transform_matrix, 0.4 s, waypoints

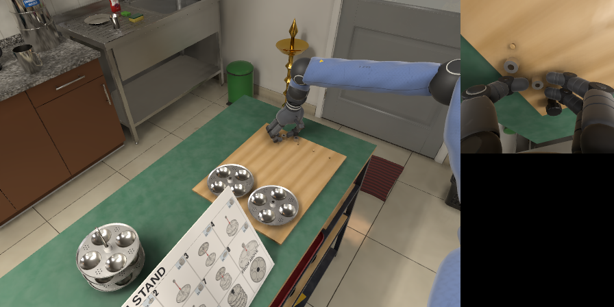R 918 -521 15, 20 0 -98, 28 96 6, 28, tips 0 -26 159, 15 24 159, -15 24 160. Base. Camera 175 240 894, 62 -40 -68, -58 -81 -4
matrix: -0.939 0.278 0.202 0.918 0.285 0.959 0.002 -0.521 -0.193 0.060 -0.979 0.015; gripper: 0.028; thumb: 0.000 -0.026 0.159; index: 0.015 0.024 0.159; middle: -0.015 0.024 0.160
base: 0.000 0.000 0.000

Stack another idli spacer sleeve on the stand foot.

matrix: -0.939 0.278 0.203 0.918 0.284 0.959 0.001 -0.523 -0.195 0.058 -0.979 0.015; gripper: 0.015; thumb: 0.000 -0.019 0.159; index: 0.015 0.017 0.160; middle: -0.015 0.017 0.160
